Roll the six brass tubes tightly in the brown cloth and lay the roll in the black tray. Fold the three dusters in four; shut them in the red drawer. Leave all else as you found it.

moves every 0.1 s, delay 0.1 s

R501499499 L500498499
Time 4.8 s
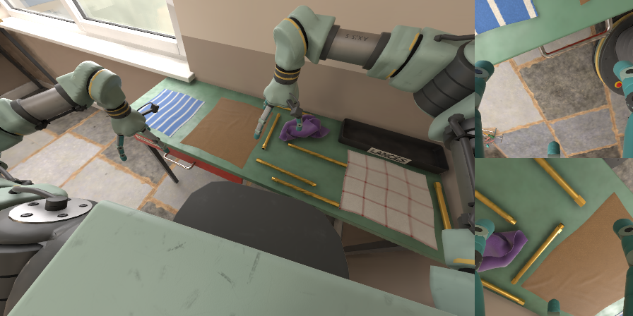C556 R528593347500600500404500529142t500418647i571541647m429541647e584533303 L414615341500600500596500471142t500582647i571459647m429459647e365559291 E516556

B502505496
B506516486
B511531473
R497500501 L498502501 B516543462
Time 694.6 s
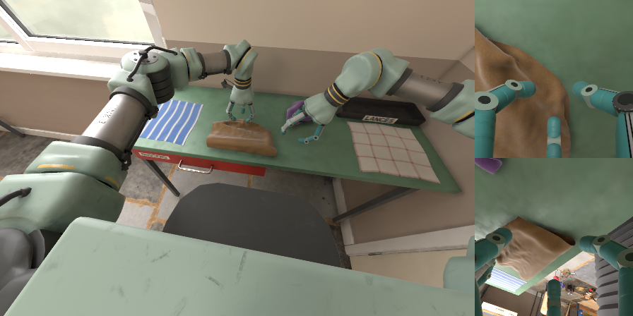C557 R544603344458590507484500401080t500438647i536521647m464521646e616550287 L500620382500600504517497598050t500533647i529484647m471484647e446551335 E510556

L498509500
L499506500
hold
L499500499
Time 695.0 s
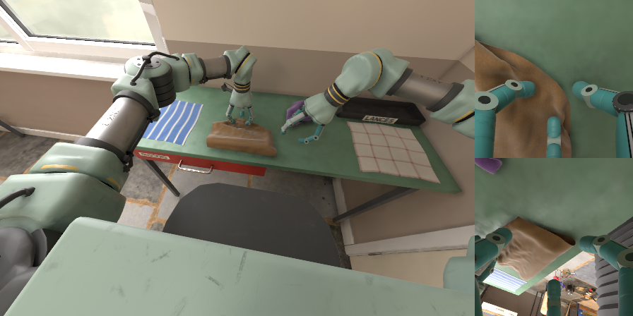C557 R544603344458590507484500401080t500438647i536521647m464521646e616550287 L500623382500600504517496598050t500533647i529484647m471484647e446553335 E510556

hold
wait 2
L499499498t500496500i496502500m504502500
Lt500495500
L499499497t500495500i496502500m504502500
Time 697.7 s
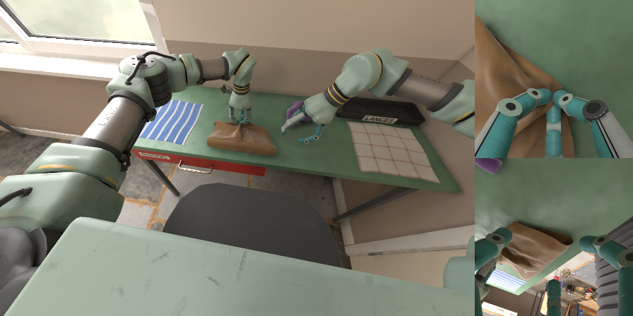C557 R544603344458590507484500401080t500438647i536521647m464521646e616550288 L500623380500600504517496598004t500508649i510495649m491495649e444553335 E510556

L499500498t500465475i462521464m537521464
Li463522464
hold
Lm536522465
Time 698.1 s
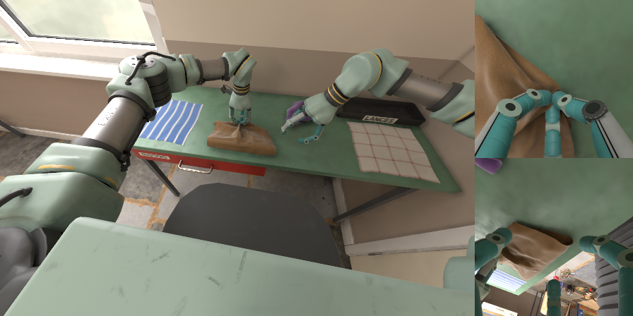C557 R544603344458590507484500401080t500438647i536521647m464521646e616550288 L500623380500600504517496598001t500506648i509494647m492494647e444553335 E510556

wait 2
L499496498
L499491496
L499483494
L499477492
L500473490
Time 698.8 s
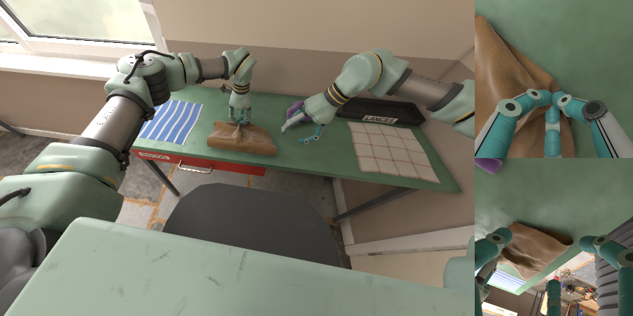C557 R544603344458590507484500401080t500438647i536521647m464521646e616550288 L499622379500600504517496599001t500506648i509494647m492494647e443552335 E510556

L499473489
L499473488
L498474487
L498474485
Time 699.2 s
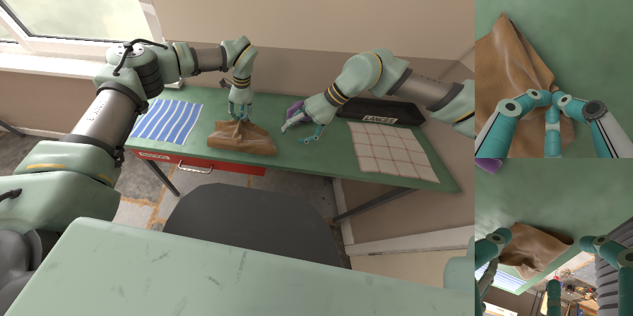C557 R544603344458590507484500401080t500438647i536521647m464521646e616550288 L499614376500600504517496598001t500506648i509494647m492494647e440547335 E510556

L497475484
L497475484
L497476483
L498476483
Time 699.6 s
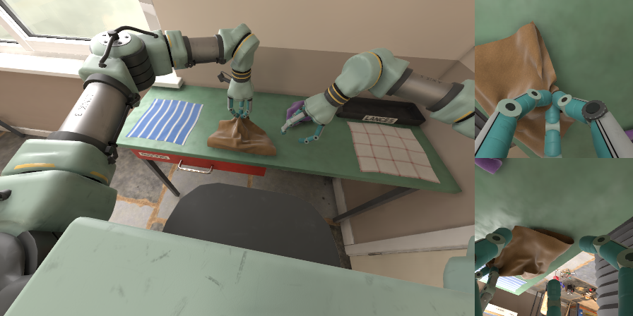C557 R544603344458590507484500401080t500438647i536521647m464521646e616550288 L499606372500600504517496598001t500506648i509494647m492494647e437542335 E510556

L498477481
L497478480
L497480479
L496481478
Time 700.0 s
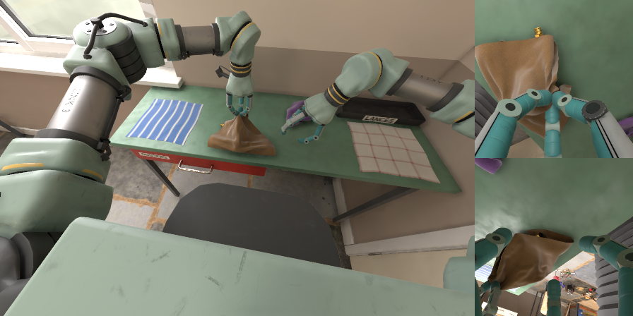C557 R544603344458590507484500401080t500438647i536521647m464521646e616550288 L498599366500600504517496598001t500506648i509494647m492494647e434537334 E510556

L496482476
L496484475
L496485475
L497486475
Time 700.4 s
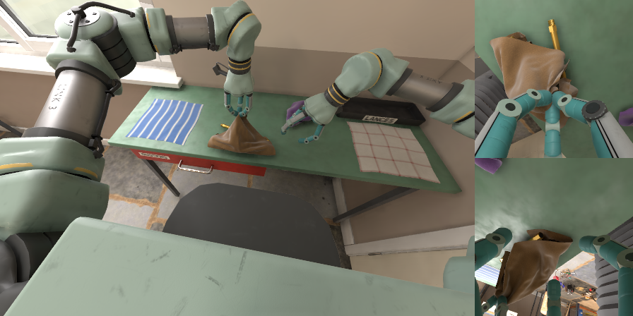C557 R544603344458590507484500401080t500438647i536521647m464521646e616550288 L497594359500600504517496598001t500506648i509494647m492494647e431533333 E510556

L496487474
L496488473
L496489473
L496490472
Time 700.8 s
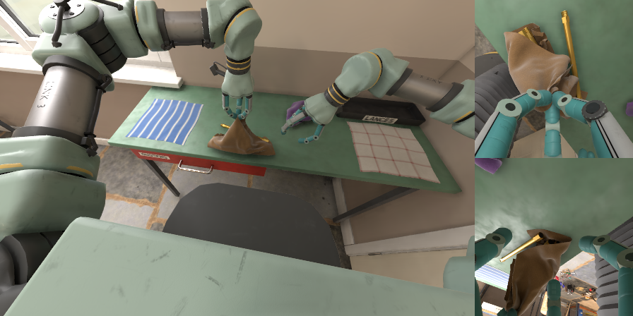C557 R544603344458590507484500401080t500438647i536521647m464521646e616550288 L497590352500600504517496598001t500506648i509494647m492494647e428531332 E510556

L496491473
L496493476
L497494481
L498496488
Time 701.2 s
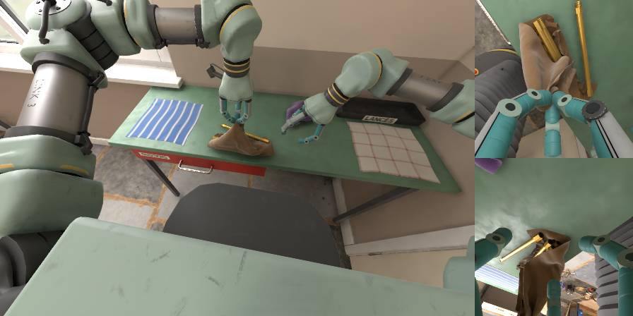C557 R544603344458590507484500401080t500438647i536521647m464521646e616550288 L496587343500600504517496598001t500506648i509494647m492494647e426529331 E510556

hold
hold
hold
hold
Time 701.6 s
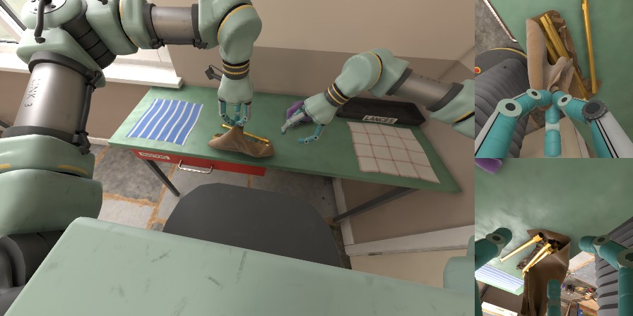C557 R544603344458590507484500401080t500438647i536521647m464521646e616550288 L495587341500600504517496598001t500506648i509494647m492493647e425529331 E510556

hold
hold
hold
hold
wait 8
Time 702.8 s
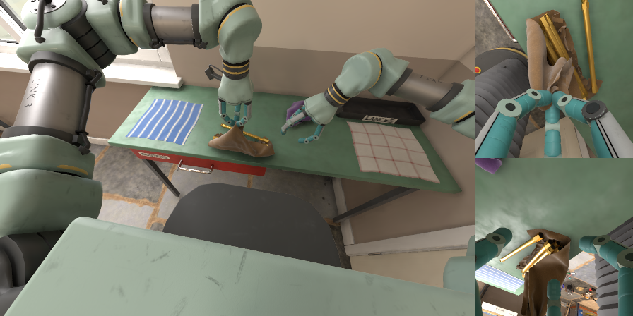C557 R544603344458590507484500401080t500438647i536521647m464521646e616550288 L495587341500600504517496598001t500506648i509494647m492493647e425529331 E510556

hold
hold
hold
hold
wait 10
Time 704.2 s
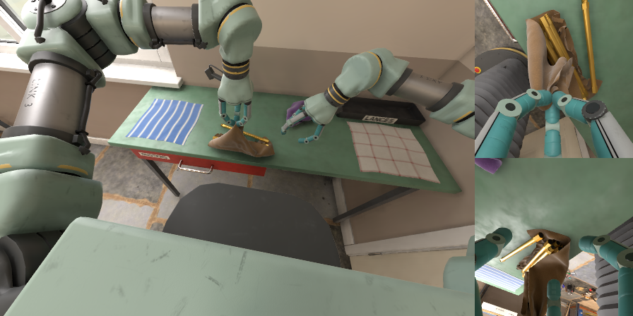C557 R544603344458590507484500401080t500438647i536521647m464521646e616550288 L495587341500600504517496598001t500506648i509494647m492493647e425529331 E510556

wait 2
Rt500505500i499499500m501499500 L499500493
Rt500514500i491495500m508495500 L498501488
Rt500516500i490494500m510494500 L497502479
R498498499t500512500i490494500m510494500 L496503473
R495498500499501498500t500512500i496498500m504498500 L495505468
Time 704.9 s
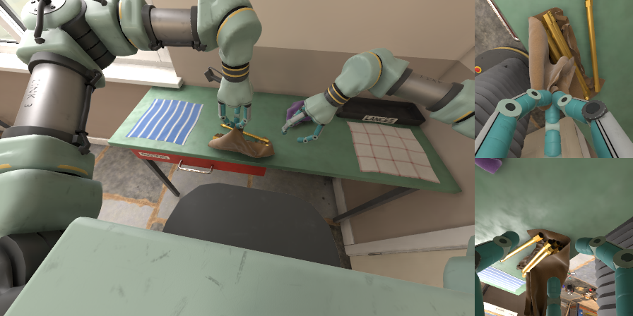C557 R544603344458590507484500401064t500450647i530517647m470517647e616550288 L495587338500600504517496598001t500506648i509494647m492493647e425529331 E510556

R490497503499502496500t500512500i497499500m503498500 L495507467
R483496506497504492500t500513500 L495509467
R477496508497505489500i499500500m501500500 L495510468
R472496510496506488500t500507497i489494496m511494496 L495512468
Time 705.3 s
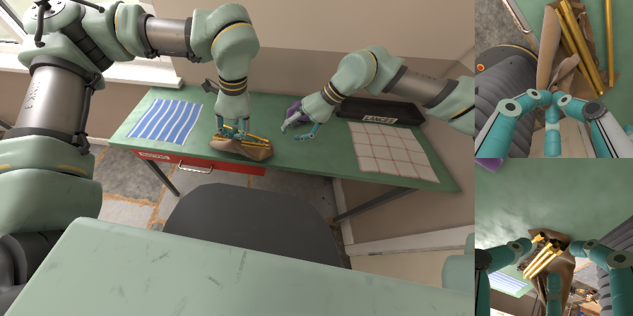C557 R542603345461592507482499402046t500464647i525515647m475514646e614548290 L494589328500600504517496598001t500506648i509494647m492493647e424531331 E510556

R470497511496506488500t500504500i499499500m501500500 L495514469
R469498512497507489500t500509498i491494497m509495497 L496516470
R469499512497507490500t500517495i483490492m517490492 L496518471
R468501512498507491500t500501500i501500500m499500500 L496519473
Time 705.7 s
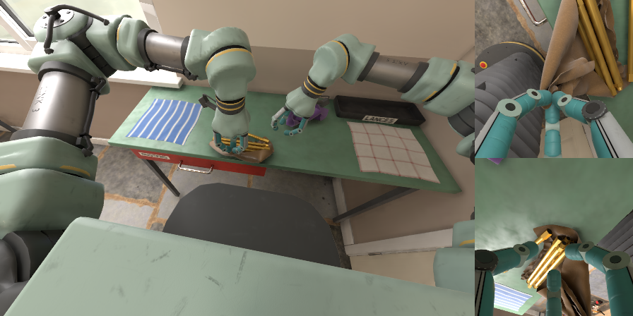C557 R534602349473596504476498403033t500472646i520512645m480512645e603543299 L492594319500600504517496598001t500506648i509494647m492493647e424534332 E510556

R468501513498506492500t500494502i509505503m491505503 L496520474
R468502513498506492500 L497518478
R468503513498506492500 L497515482
R468503513498507492500i503502501 L498509489
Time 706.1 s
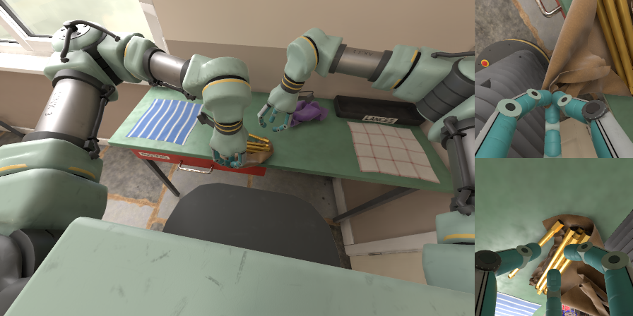C557 R524603353482598503469498405034t500473646i521512646m479512645e589540307 L491600311500600504517496598001t500506648i509494647m492493647e426539333 E510556

R468503513499507492500
R468503513499506492500
R469504513499506493500 L500499498
R471507511499505494500
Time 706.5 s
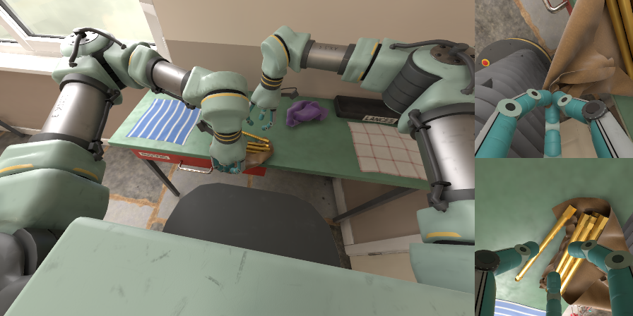C557 R515604358491600502462498408039t500472647i524514646m476514646e575539312 L491603308500600504517496598001t500506648i509494647m492493647e427541333 E510556

R474511509499505495500
R477516507499503496500
R480519505499502497500
R485519503500501498500
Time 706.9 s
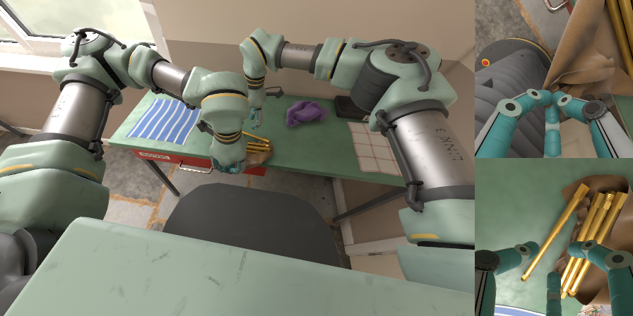C557 R506608361498600501457499410039t500472647i524514646m476514646e561540315 L491603308500600504517496598001t500506648i509494647m492493647e427541333 E510556

R489517501
R495511500
hold
R500501499
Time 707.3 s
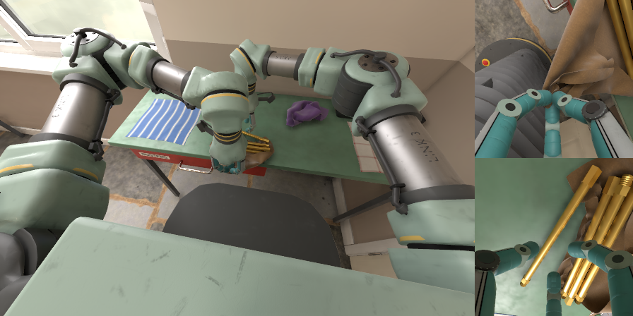C557 R502613362499600500456500410039t500472647i524514646m476514646e555544316 L491603308500600504517496598001t500506648i509494647m492493647e427541333 E510556

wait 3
L501499499
R502498499 L502499499
hold
hold
